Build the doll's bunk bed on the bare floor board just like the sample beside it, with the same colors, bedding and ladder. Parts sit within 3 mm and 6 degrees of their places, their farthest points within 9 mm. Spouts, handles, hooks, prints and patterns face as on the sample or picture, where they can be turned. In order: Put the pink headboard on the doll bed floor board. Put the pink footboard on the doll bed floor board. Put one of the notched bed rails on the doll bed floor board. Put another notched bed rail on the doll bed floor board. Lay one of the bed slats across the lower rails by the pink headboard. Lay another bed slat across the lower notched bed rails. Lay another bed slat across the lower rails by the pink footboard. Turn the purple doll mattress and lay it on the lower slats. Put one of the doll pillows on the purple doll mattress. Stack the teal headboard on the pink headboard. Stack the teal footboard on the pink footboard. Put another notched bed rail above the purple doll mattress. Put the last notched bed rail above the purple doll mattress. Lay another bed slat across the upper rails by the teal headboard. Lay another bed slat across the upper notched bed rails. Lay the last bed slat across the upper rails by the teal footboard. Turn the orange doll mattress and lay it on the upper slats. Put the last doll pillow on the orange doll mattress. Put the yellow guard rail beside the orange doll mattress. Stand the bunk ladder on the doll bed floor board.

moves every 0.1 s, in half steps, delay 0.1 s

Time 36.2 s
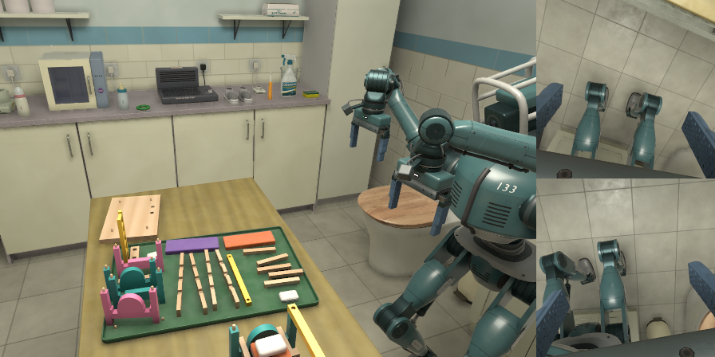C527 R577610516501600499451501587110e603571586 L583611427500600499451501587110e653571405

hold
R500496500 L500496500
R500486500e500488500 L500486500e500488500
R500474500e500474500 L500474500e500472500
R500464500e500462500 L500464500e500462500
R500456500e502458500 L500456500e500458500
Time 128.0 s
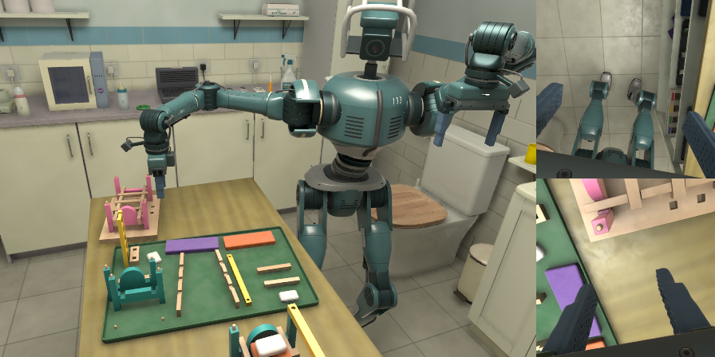C527 R429637488500600500480500598060e448582559 L607571442501600500401501489110e655531498

R574516432498502499509
R570528435
R561542446500500500503
R544556462500500500500
R524554480
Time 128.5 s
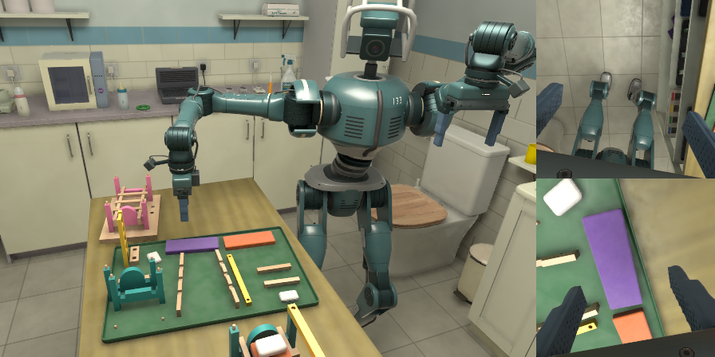C527 R449647471500600500481500598076e446583545 L607571442501600500401501489110e655531498

R508540492
R503524497
hold
hold
hold
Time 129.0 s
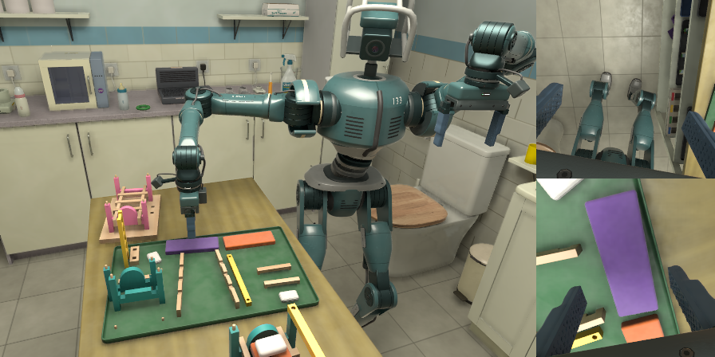C527 R450653470501600500481500598076e445582543 L607571442501600500401501489110e655531498

R498508500500500500497
R498518500500500500494
R500534500
R500546500500500500494
R500546500
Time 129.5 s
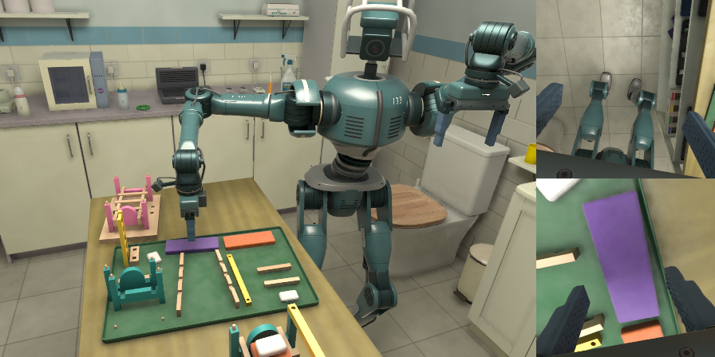C527 R450660470501600500481500598064e445582541 L607571442501600500401501489110e655531498

R500538500
R498528500
R500516500
R500508500
hold
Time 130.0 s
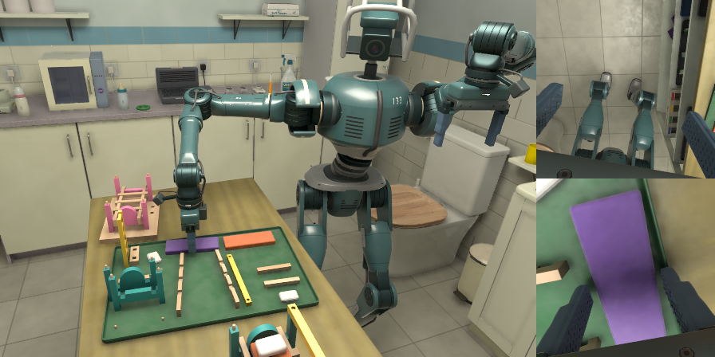C527 R450666470501600500482500598064e445583539 L607571442501600500401501489110e655531498

hold
R500500500500500498497
hold
R500500502500500500497
hold
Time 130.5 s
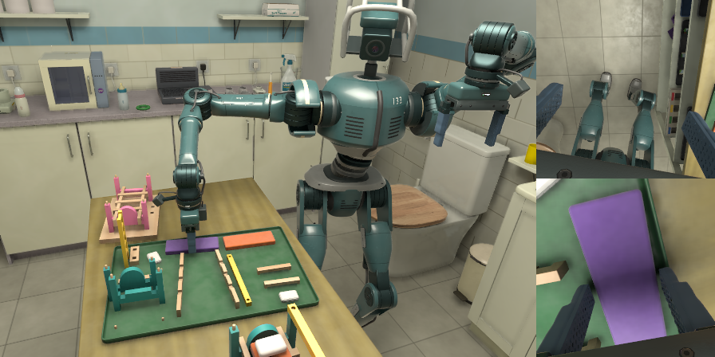C527 R450666470501600500481501598058e445583539 L607571442501600500401501489110e655531498

R500500500500500500497
hold
R500500500500500500497
hold
R500498500
R500490500
R500476500
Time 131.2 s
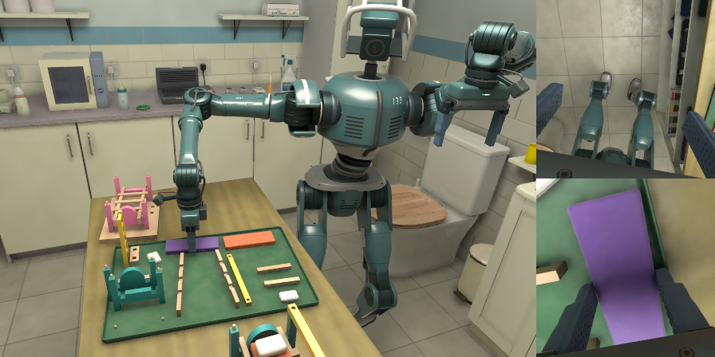C527 R450666470501600500482501598055e445583540 L607571442501600500401501489110e655531498

R500454500e498502517
R500434500500502500500e501504520
R495416503500506500500e502504524
R486406510500512500500
R468408520500526500500
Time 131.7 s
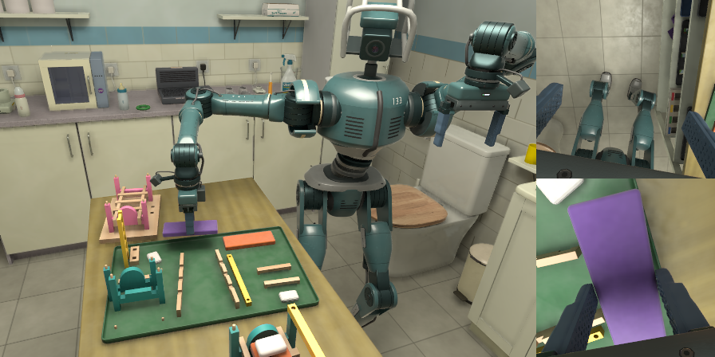C527 R448646471501600499486501599055e446583546 L607571442501600500401501489110e655531498

R450420533502540500500
R436436543502552500500
R425452547500560500500e505502536
R418464553500566500500e506506533
R417474556500568502500e507502527
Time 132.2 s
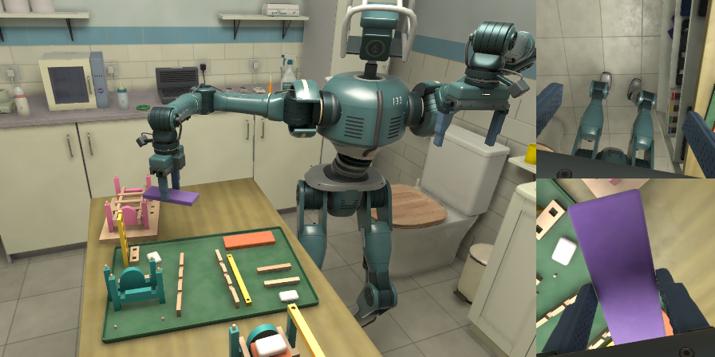C527 R428629484501600499543500590055e447583555 L607571442501600500401501489110e655531498

R415478556500568502500e505498521
R417482554500568500500e503500512
R417488554500568500500
R418496553502568501500
R426516549502562501500
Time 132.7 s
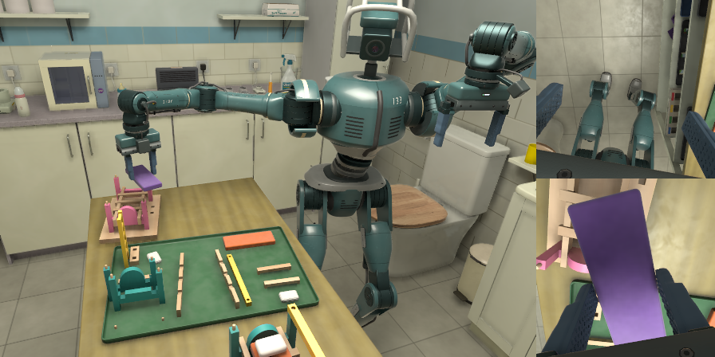C527 R406625498501600499586500550055e448582559 L607571442501600500401501489110e655531498

R434538543500552502500
R452558531500538502500
R473568517500522502500e500516498 Le500500502
R487562507500510502500
R496548501
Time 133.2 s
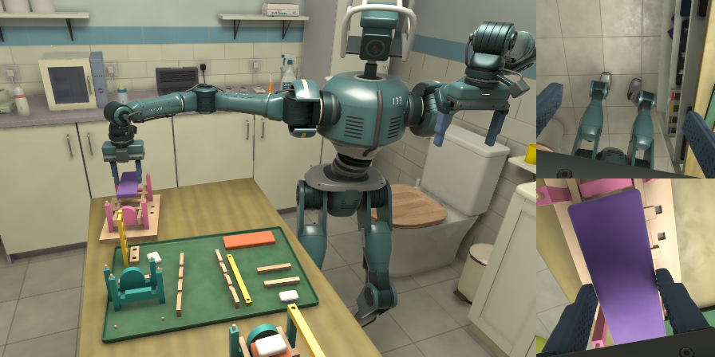C527 R395640505500600500598500521055e448585559 L607571442501600500401501489110e655531498

R500532500
R500518500
R500508500
hold
hold
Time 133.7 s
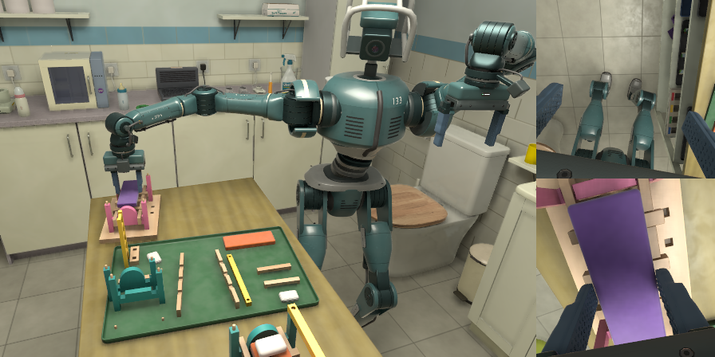C527 R395645505500600500598500521055e448585559 L607571442501600500401501489110e655531498

R502506500
R502512500
R500516500498500499500
R500516500
R500514500
R500512500
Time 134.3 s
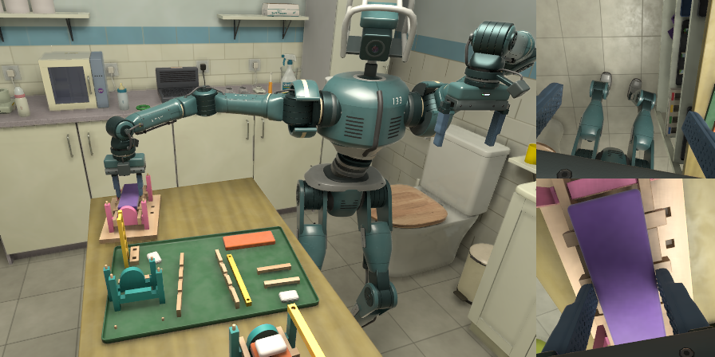C527 R395649505500600499598500521055e448586559 L607571442501600500401501489110e655531498

hold
hold
hold
R500500500500500500508
hold
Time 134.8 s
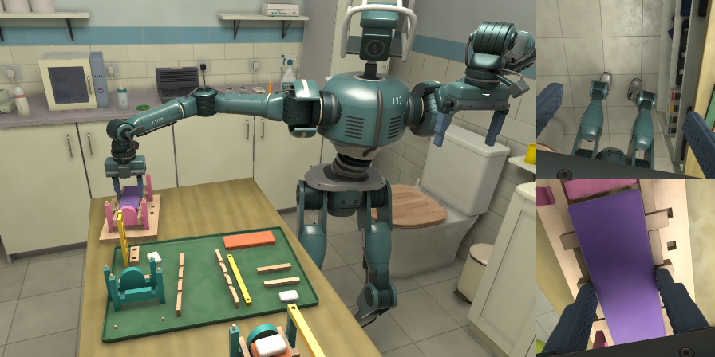C527 R395650505500600499598500521055e448586558 L607571442501600500401501489110e655531498

hold
hold
R500496500
R500486500
R501470498500498500500
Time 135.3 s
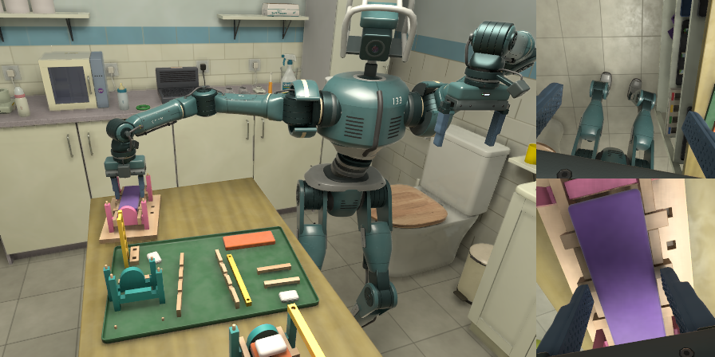C527 R395647505500600499598500521063e448585559 L607571442501600500401501489110e655531498

R504450493500492500500e500494502
R513442478500474500500e499498494
R528442454500450500500
R537456435500432500500
R544474427502424500500
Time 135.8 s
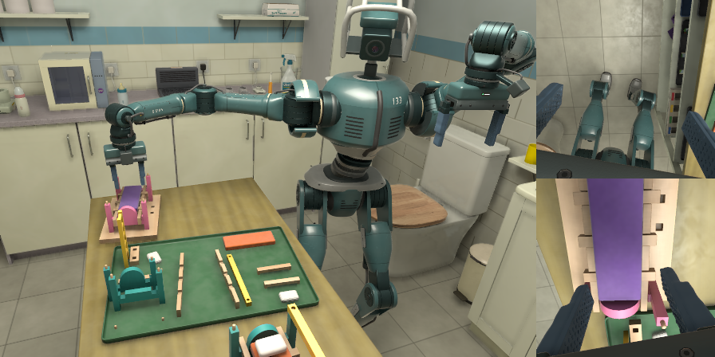C527 R401634496500600499585501553063e447584555 L607571443501600500401501489110e655531498

R545490425500420500500
R545500425500418500500e492502459
R545504425500418500503e493504454
R545504423500418500500e496502450
R545508425500420500500
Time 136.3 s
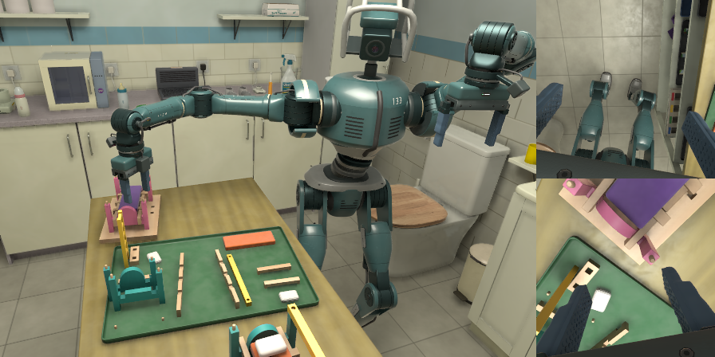C527 R415634473500600500514500599066e445583543 L607571442501600500401501489110e655531498

R544512427500422500500
R541522432500424500500
R539536435500428500500
R532548447500442500500
R522554464498462499500
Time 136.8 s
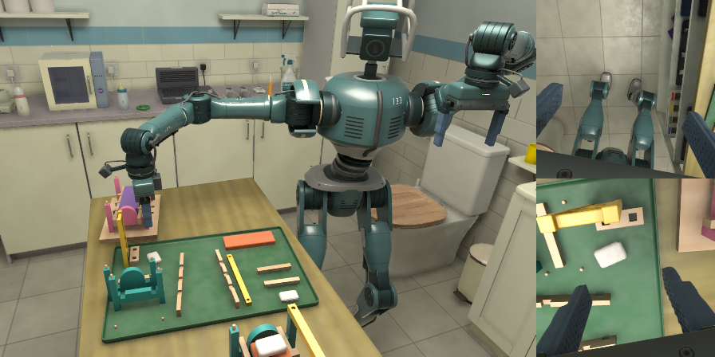C527 R425642457500600500455500590066e446583529 L607571442501600500401501489110e655531498

R510550481498478500500
R504534493500492500500
R502518500
R500506500500500500500
hold
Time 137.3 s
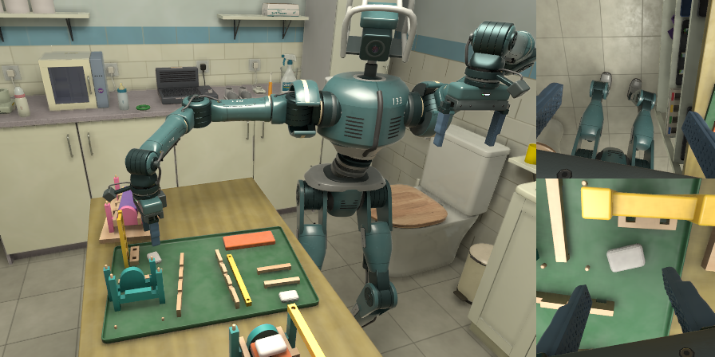C527 R426650454500600500447500585066e447584526 L607571442501600500401501489110e655531498

hold
R500508500
R500518500500500500497
R498534500
R498548500
R500554500498500500497
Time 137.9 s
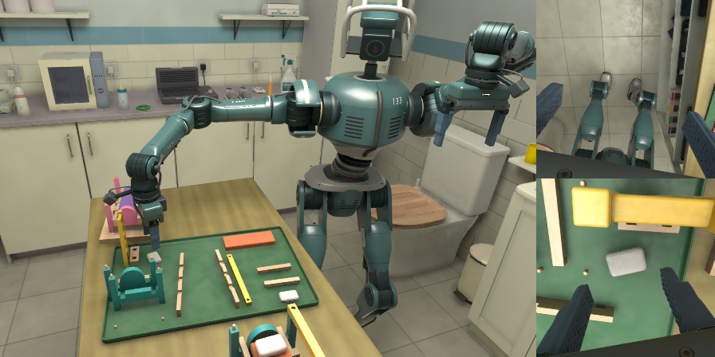C527 R426656454500600500447500585063e447585524 L607571442501600500401501489110e655531498

R500552500
R500544502500500500497
R500530500
R500522500500500500497
R500516500
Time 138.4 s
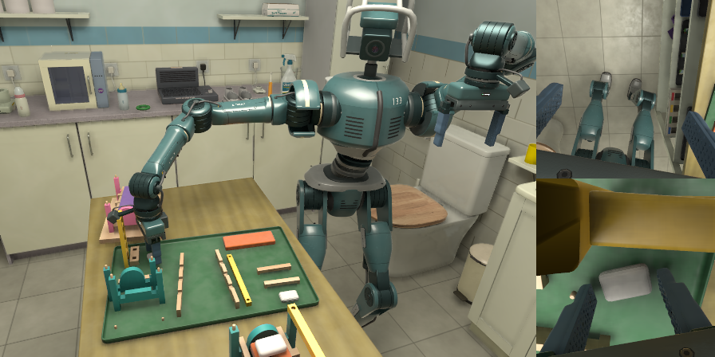C527 R426668454500600499447501585054e447587522 L607571442501600500401501489110e655531498

hold
hold
hold
R500500500500500500494
hold
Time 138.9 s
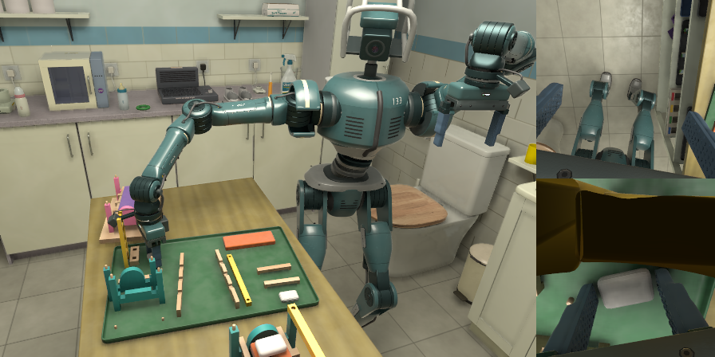C527 R426669454500600499447501585050e448587521 L607571442501600500401501489110e655531498

R500500500500500500494
hold
R500500500500500500496
hold
hold
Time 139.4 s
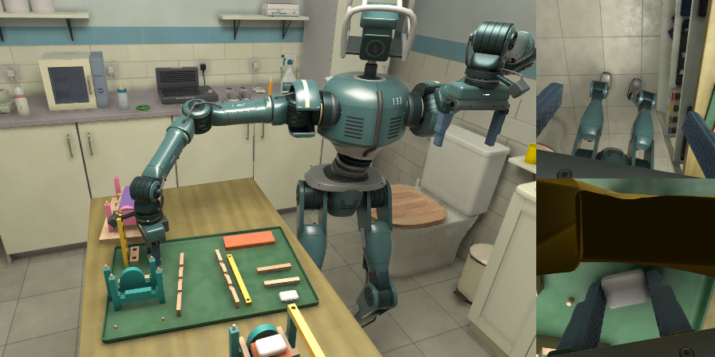C527 R426669454500600499447501585038e448587521 L607571442501600500401501489110e655531498

hold
R500494500
R500484500
R500466500
R500446500
R499426502500504500500
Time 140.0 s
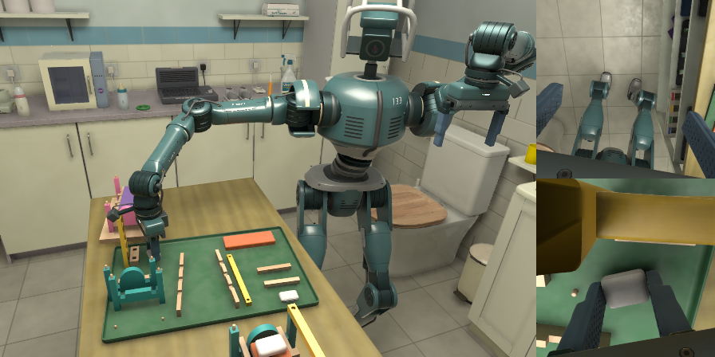C527 R426661454500600499447501585038e447585524 L607571442501600500401501489110e655531498

R496410507500510500500
R486408518500526500500
R475414533500548500500
R466432547500566500500
R460456555500578500500e498502540 Le502500500
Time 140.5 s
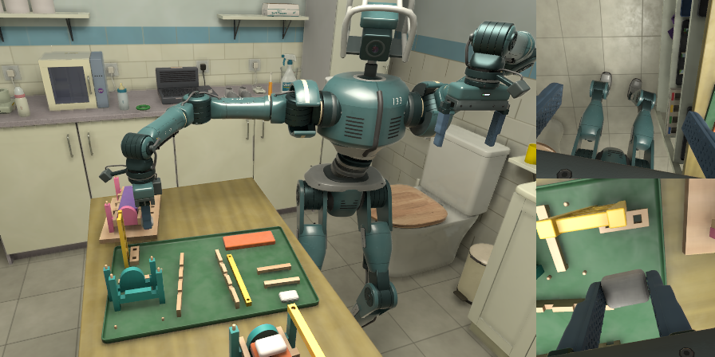C527 R421638461500600499479501598038e446582533 L607571442501600500401501489110e655531498

R456476556500584500500
R456490556500586498500
R457496560502586500500
R459494558502584500500
R459496558500584500500e499502531
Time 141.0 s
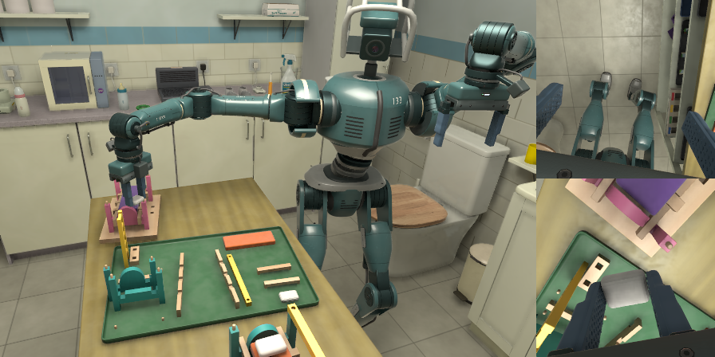C527 R409634477500600500556500583038e445583543 L607571442501600500401501489110e655531498

R459498558500584500500e499504531
R460506555500580500500e502502526
R463520550500574502500e501500522
R472532538502556501500e499502515
R483538521500532500500e500504506
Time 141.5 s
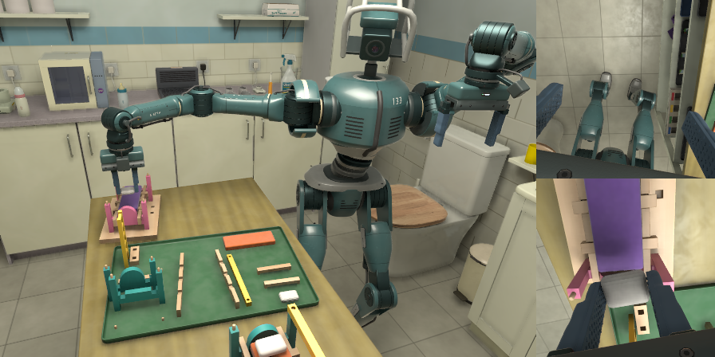C527 R399638491500600500597500526038e446583550 L607571443501600500401501489110e655531498

R493534506500512500500e499504502
R499524502
R502512500
hold
hold
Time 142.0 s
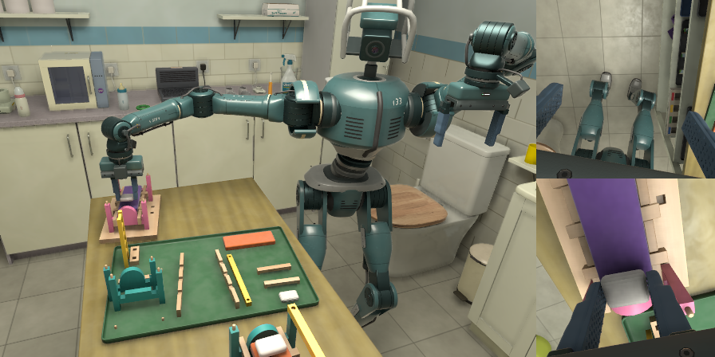C527 R398644492500600500598500521038e446584550 L607571442501600500401501489110e655531498

hold
R500510500
R498518500498498500500
R498520500
R500516500
R502510500
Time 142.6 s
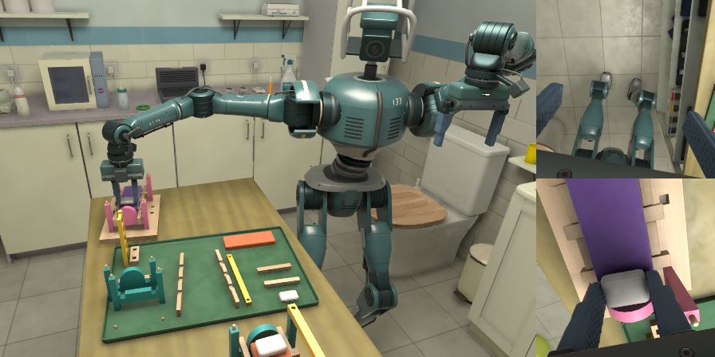C527 R398647492500600499598500522038e446584550 L607571442501600500401501489110e655531498

hold
hold
hold
R500500500500500498514
hold
R500500500500500500500
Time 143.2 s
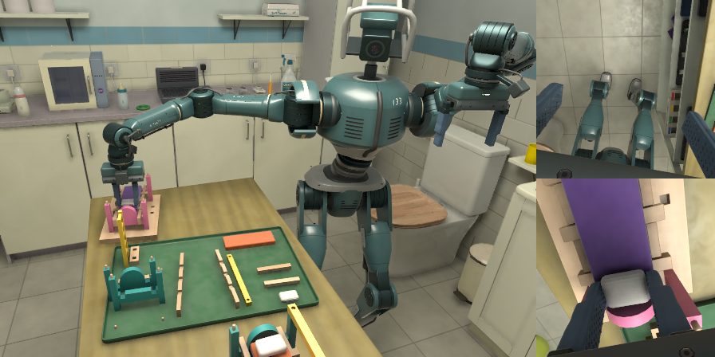C527 R398648492500600499598500522043e446584550 L607571442501600500401501489110e655531498

hold
R498494500
R498484500
R500468498
R502448500
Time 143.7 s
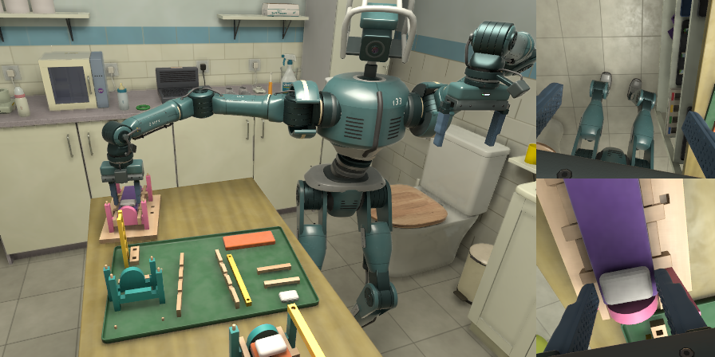C527 R398646492500600499598500522052e446584550 L607571442501600500401501489110e655531498

R506432490500492502500
R510420475500480502500e496496483
R518424450503466503497e497500462
R527444427504450507500
R534468411504438509500
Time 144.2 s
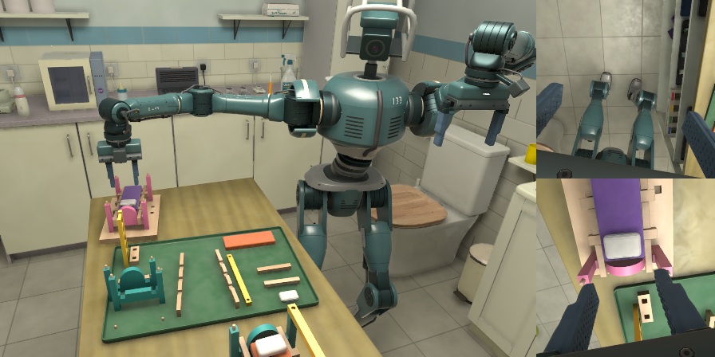C527 R402625482497600500589503546049e445582543 L607571443501600500401501489110e655531498

R538488404506434509500
R539500402506432509500
R539506402504430507500
R538508404504432507496
R538508404504432509500
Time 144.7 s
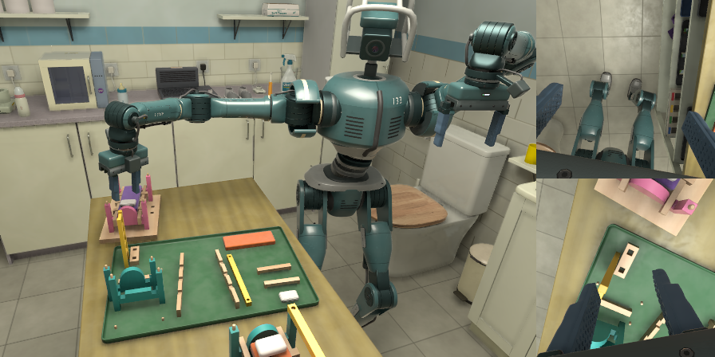C527 R412624458489599500548505588049e447582524 L607571442501600500401501489110e655531498

R537512402504432509497
R537516402504434507500
R535522409504438507500
R535534415502442508500e526502440
R527546434501452506500
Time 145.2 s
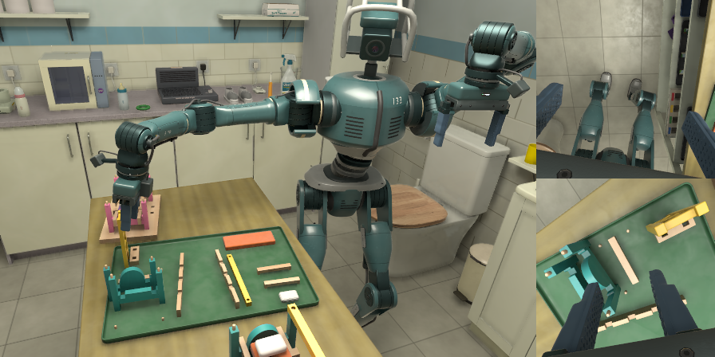C527 R423630429482598494482502598044e454584504 L607571442501600500401501489110e655530498

R519558452501466504500
R510556473501480504500
R505540488
R501520498500498500500
R500506500
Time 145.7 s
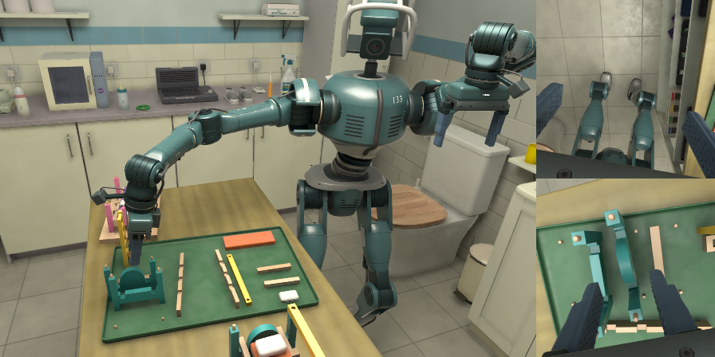C527 R426642422481598492464500593044e457587498 L607571442501600500401501489110e655530498

hold
hold
R500504500498500500494
R500512500
R500526502500500500494
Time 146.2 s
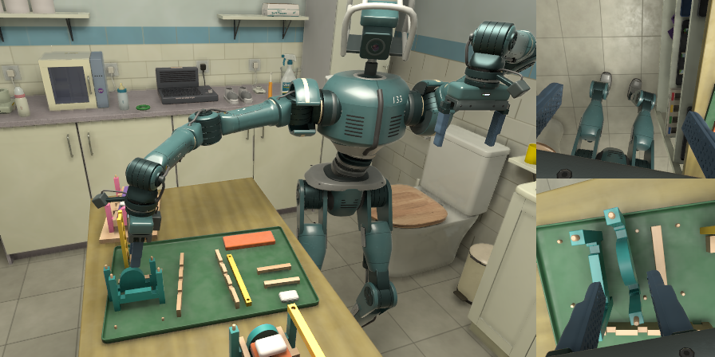C527 R426644422481598491464501593038e457588499 L607571442501600500401501489110e655530498

R500538500
R500544500500500500494
R500544500
R500536500500500500495
R500528500
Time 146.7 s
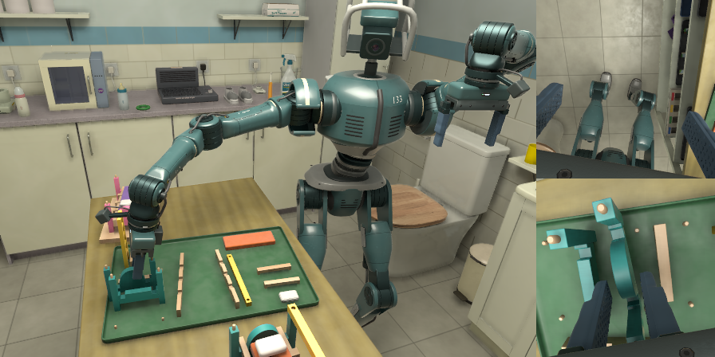C527 R426655422481598492464501593023e458591498 L607571442501600500401501489110e655530498

R498520500
R500514500
R500508500
hold
R500500500
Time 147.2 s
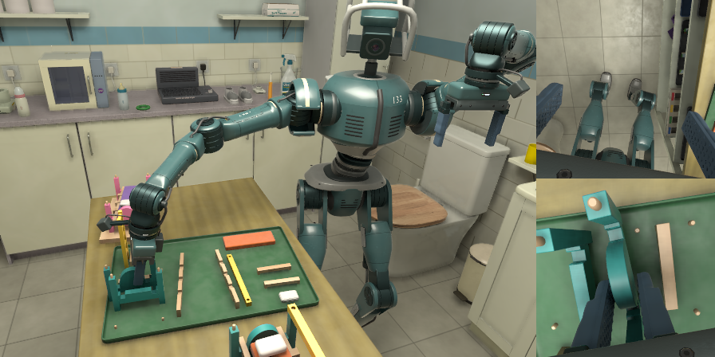C527 R426658422481598492464501593023e458592497 L607571442501600500401501489110e655530498

hold
R500500500500500500477
hold
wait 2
R500498500
R500488500
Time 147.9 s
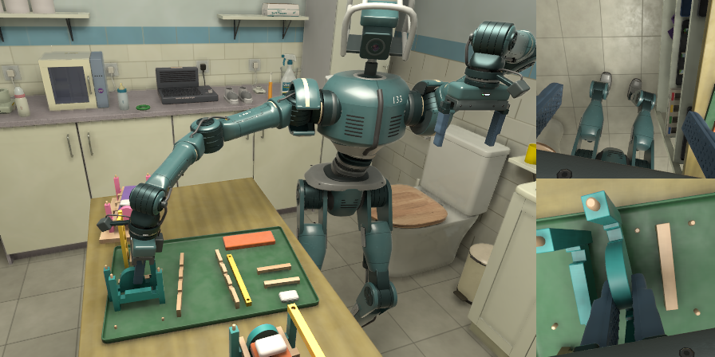C527 R426658422481598492464501593013e458592498 L607571442501600500401501489110e655530498

R500474500
R500454500
R500434500
R499414504
R496402509
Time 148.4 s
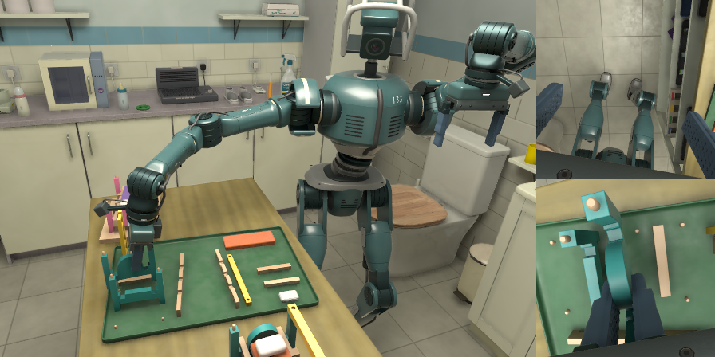C527 R426640423481598492464501593013e457588499 L607571442501600500401501489110e655530498

R490400527500502500500
R482410550500504500500
R474428570500506500500
R468446586500506500500
R464462596502506500500
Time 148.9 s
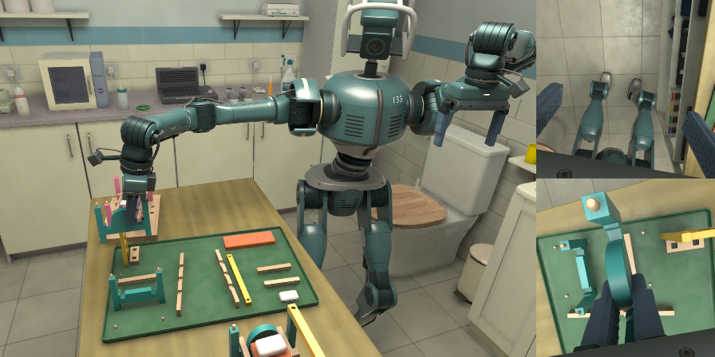C527 R420621437480598492468501595013e450582513 L607571442501600500401501489110e655530498

R463474600502508500500
R463482600500508498500e481504583
R462484602500508498500e486508584
R462484602502508500500e491508579
R463486602502506500500e496506575
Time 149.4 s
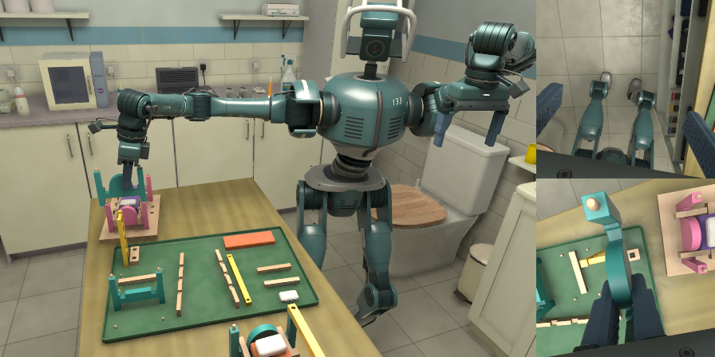C527 R408614468480598494475501597013e445583537 L607571442501600500401501489110e655531498

R466498595502506500500e499506572
R469514584500506500500e508506564
R479528557500504500500e508510548
R488536528
R496532509
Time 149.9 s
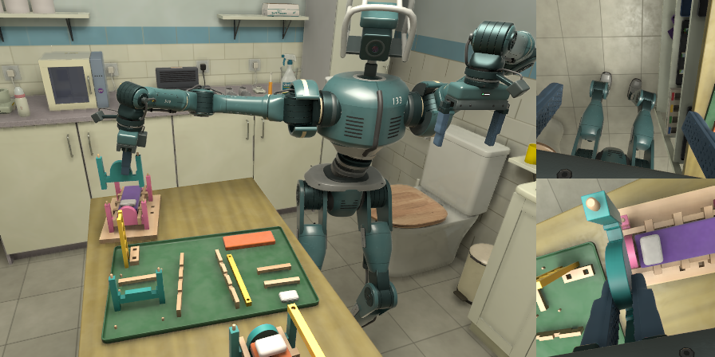C527 R402619484480598495479501598013e446585552 L607571443501600500401501489110e655531498

R500522502
hold
R500502500500502502500
hold
R500500500500500500500
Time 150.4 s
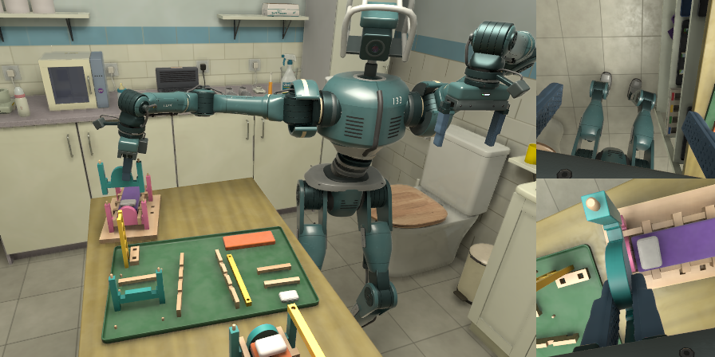C527 R403622485479598495479500598013e447585553 L607571442501600500401501489110e655531498

hold
hold
R500508500
R500516500
R498520500
R498522500
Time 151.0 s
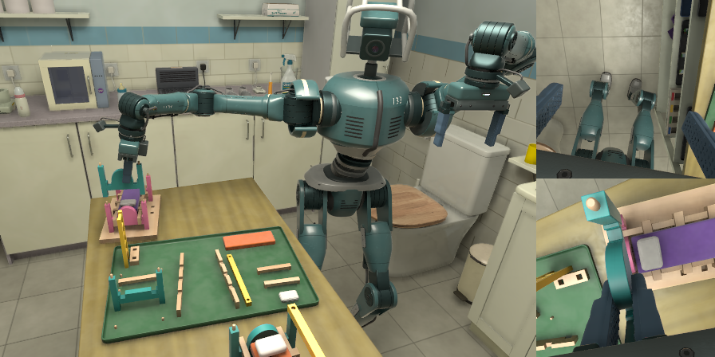C527 R402625485480598495479501598013e447585553 L607571442501600500401501489110e655531498

R500520502
R500514500
R500512500
R500512500
R500514500
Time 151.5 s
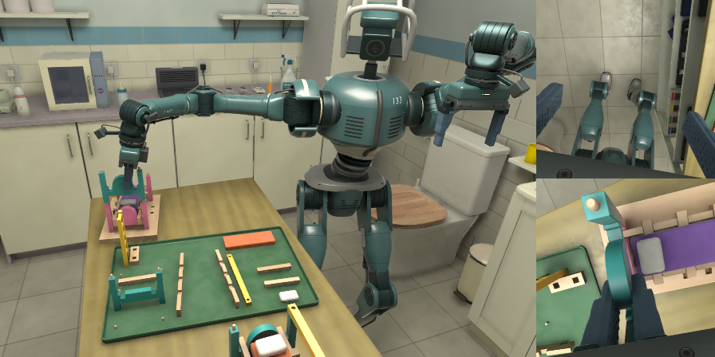C527 R402630485480598495479501598013e447585554 L607571443501600500401501489110e655531498

R500520500500500498500
R500520500
R500520500
hold
hold
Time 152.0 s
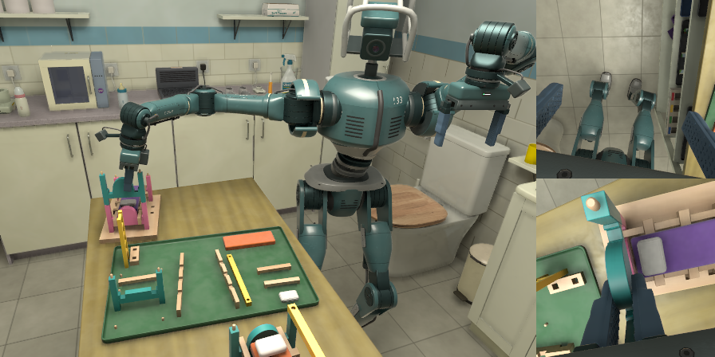C527 R402631485480598494479501598013e447585554 L607571443500600500401500489110e655531498

R500508500
R500502500
hold
R500500500
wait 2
R500500500500500500510
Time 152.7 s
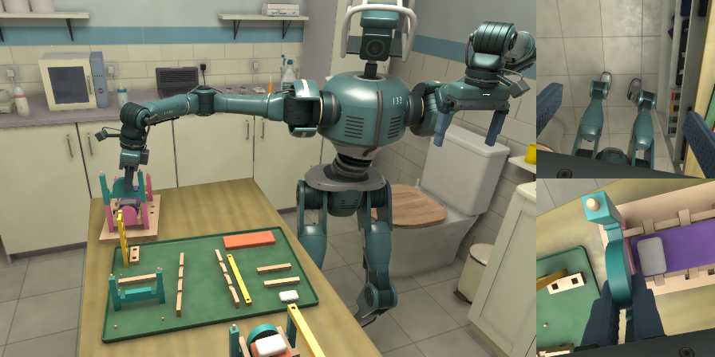C527 R402631485480598495479501598013e447585555 L607571442501600500401501489110e655531498

R500500500500500500508
hold
hold
R500494500
R500484500
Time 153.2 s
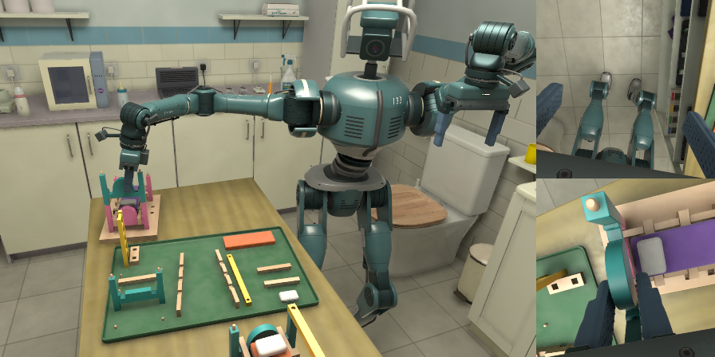C527 R402630485480598494479501598021e447584555 L607571442501600500401501489110e655531498

R500470500e498502492
R500456500e498502492
R501448496e496498484
R504444491e495494479
R515454468500498500503e495496464
